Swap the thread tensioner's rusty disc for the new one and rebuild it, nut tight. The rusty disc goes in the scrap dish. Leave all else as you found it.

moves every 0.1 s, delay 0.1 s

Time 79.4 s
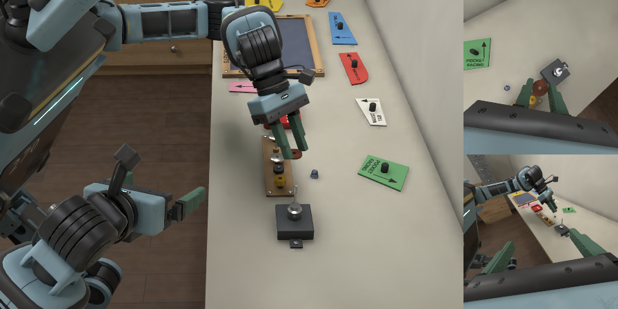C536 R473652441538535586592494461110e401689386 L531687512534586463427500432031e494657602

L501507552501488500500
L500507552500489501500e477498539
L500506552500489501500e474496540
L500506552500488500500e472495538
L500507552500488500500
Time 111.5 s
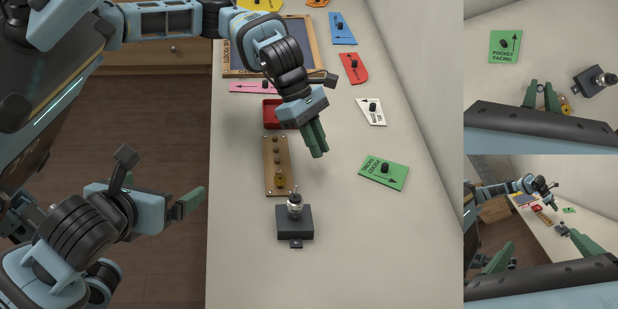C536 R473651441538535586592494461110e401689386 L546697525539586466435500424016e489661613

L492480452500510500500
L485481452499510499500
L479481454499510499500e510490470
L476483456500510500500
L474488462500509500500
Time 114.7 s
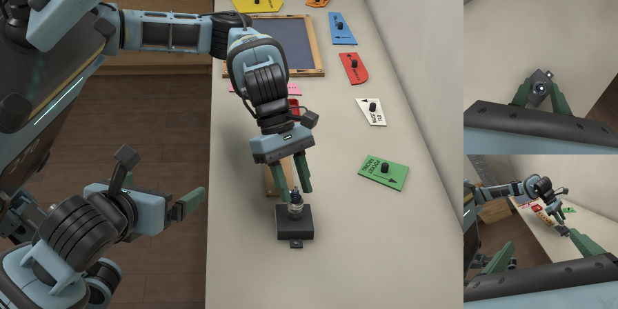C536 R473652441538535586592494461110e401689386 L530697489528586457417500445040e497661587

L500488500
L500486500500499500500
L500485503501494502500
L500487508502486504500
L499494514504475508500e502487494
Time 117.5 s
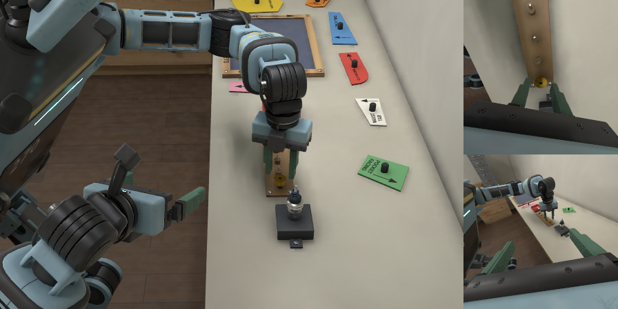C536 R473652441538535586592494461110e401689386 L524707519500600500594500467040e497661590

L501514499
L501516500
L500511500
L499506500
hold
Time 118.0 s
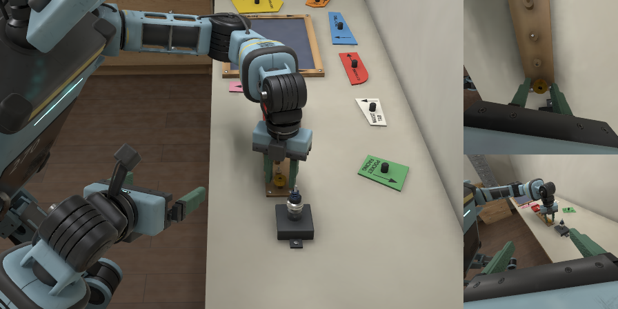C536 R473652441538535586592494461110e401689386 L524712519500600500594500467040e496664590

hold
hold
L500500500500500500460
hold
hold
hold
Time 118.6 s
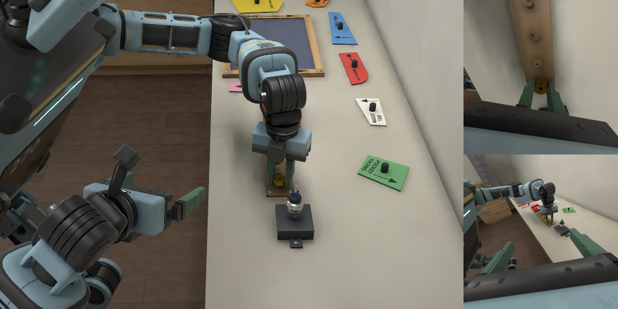C536 R473652441538535586592494461110e401689386 L524713519500600500594500467025e496664590

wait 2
L500497500
L500494500
L501491500
L500488500
L500483499
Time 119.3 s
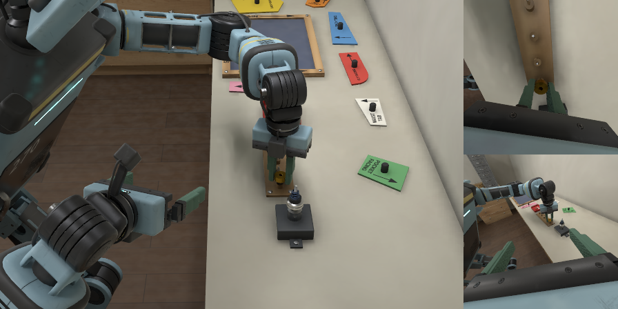C536 R473652441538535586592494461110e401689386 L524710519500600500594500467024e496663590

L501478497500499500500
L502472491500496500500
L503468483500493500500
L505470472500489500500
L507475464500485500500
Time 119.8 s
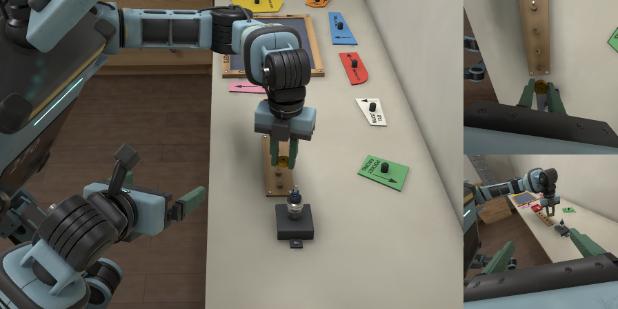C536 R473652441538535586592494461110e401689386 L525696514500600500597500474024e498657586

L507478459500484500500
L507480459500484500500
L506487464500485499500
L505496471500488499500
L503506483500493500500
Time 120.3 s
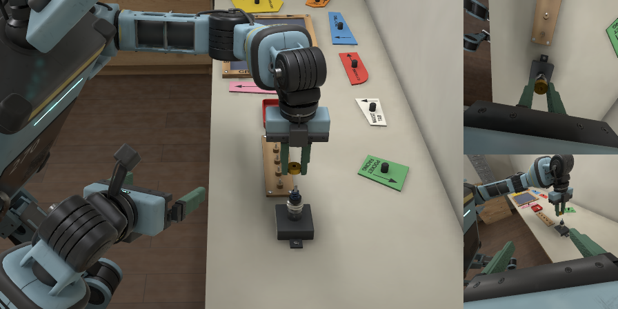C536 R473652441538535586592494461110e401689386 L528686493500600500600500502024e498650563

L501512494
L501509500
L500503500
hold
hold
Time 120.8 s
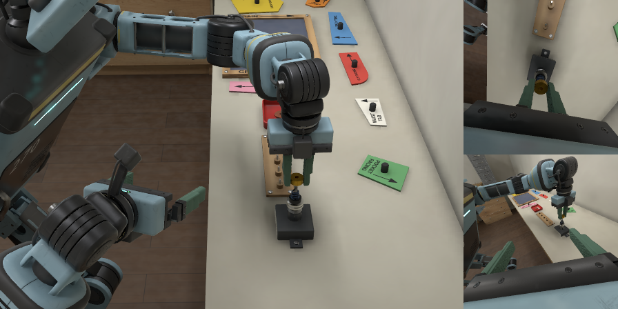C536 R473652441538535586592494461110e401689386 L529690491500600500600500506024e497651559

hold
L500501500
L500503500
L500506500
L500507500
L500505500
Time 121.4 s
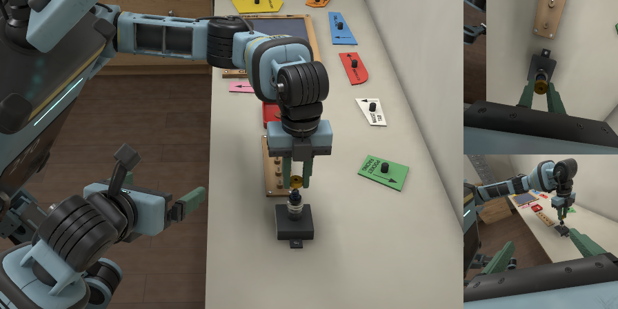C536 R473652441538535586592494461110e401689386 L529691490500600500600500506024e497652559

hold
hold
hold
L500502500
L500503500
L500503500
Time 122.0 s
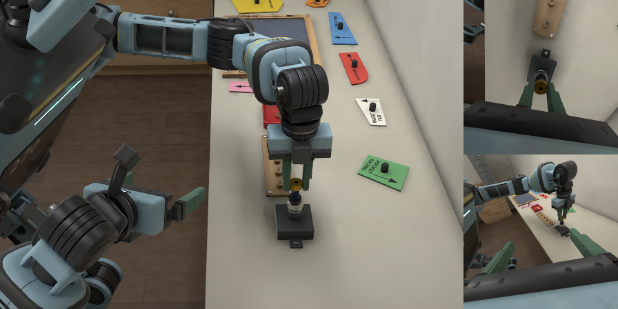C536 R473652441538535586592494461110e401689386 L529693490500600500600500506024e497652559

hold
hold
L500501501500523500500
L500501501500546500500
L500501501500555500500
L500501501500556500500
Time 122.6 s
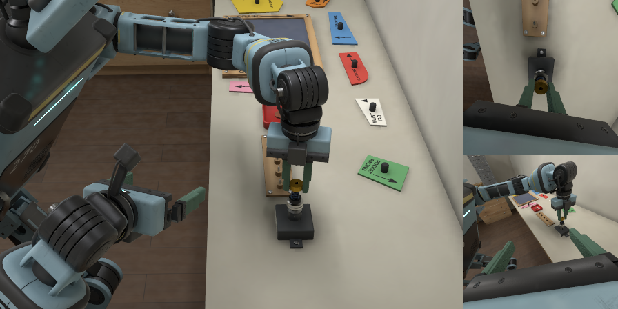C536 R473652441538535586592494461110e401689386 L529693490500600500597500474024e497652559

L500501501500556500500
L500501501500556500500
L500501501500556501500
L500501501500556501500
L500501501500556500500
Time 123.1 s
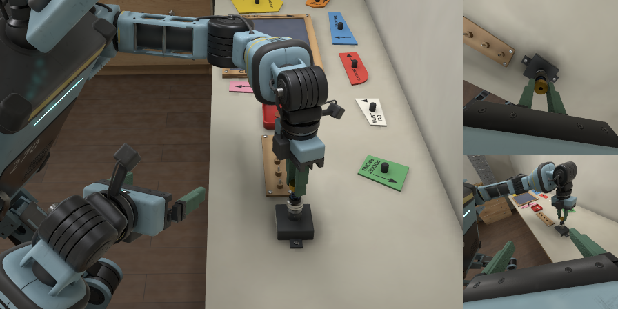C536 R473652441538535586592494461110e401689386 L529693490500600500527500404024e497651559

L500501501500557500500
L500501501500557500500
L500501501500556500500
L501501501500556501500
L501501501500556501500
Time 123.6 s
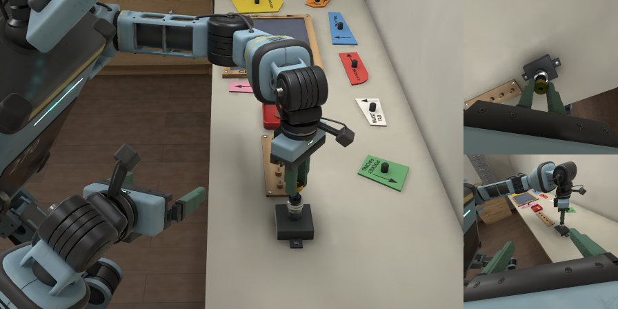C536 R473652441538535586592494461110e401689386 L529693490500600500431500428024e498650560

L501501501500556500500
L501501501500556500500
L500501500500556501500
L500501500500556500500
L500501500500556500500
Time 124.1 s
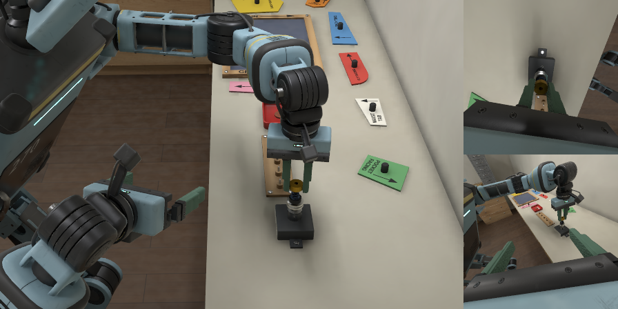C536 R473652441538535586592494461110e401689386 L529693490500600500403500522024e497650559

L500501500500556501500
L500501500500556501500
L500501500500556501500
L500501500500556501500
L500501500500557500500
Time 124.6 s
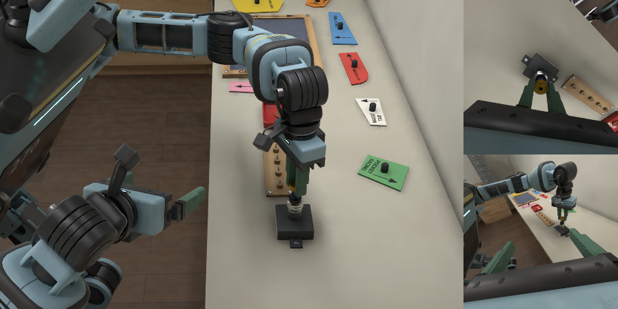C536 R473652441538535586592494461110e401689386 L529693490500600500469500595024e497649560

L500501500500557500500
L500501500500556501500
L499501500500556501500
L499501500500552500500
L499501500500533500500
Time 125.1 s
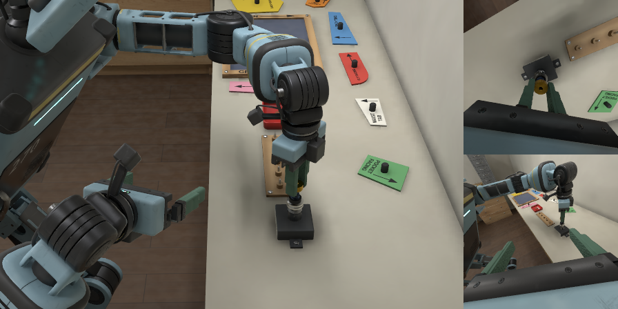C536 R473652441538535586592494461110e401689386 L529693490500600500566500575024e497649560

L499501500500513500500
hold
hold
L499501500500493500511
L499501500500483500500
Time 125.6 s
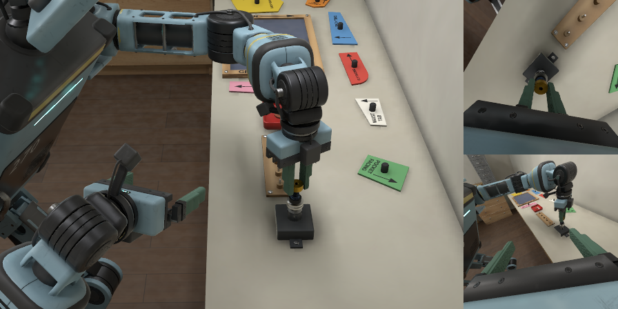C536 R473652441538535586592494461110e401689386 L529693490500600500586500552024e498649560

L500500500500467500500
L501499500500453500500
L500499500500446500500
L500500500500445500500
L500500500500445500500
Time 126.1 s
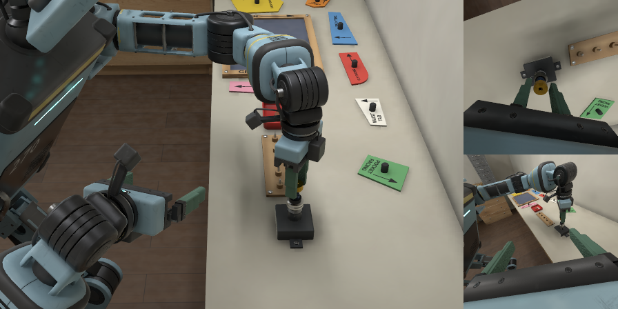C536 R473652441538535586592494461110e401689386 L529693490500600500536500593035e497649560

L500500500500444500500
L500499500500445500500
L500499500500445500500
L500500500500445500500
L500500500500445500500
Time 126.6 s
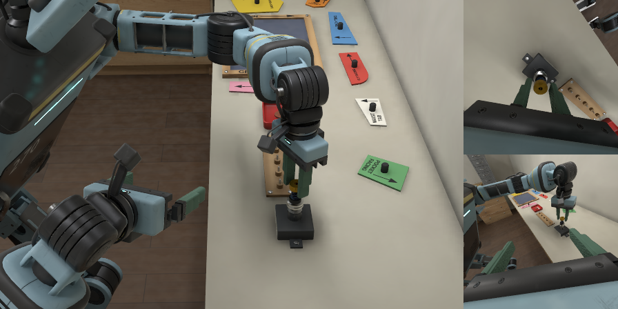C536 R473652441538535586592494461110e401689386 L529693490500600500440500580035e498650560

L500500500501444500500
L500500500501444500500
L499500500500445499500
L499500500500445499500e500498503
L500500500500445500500
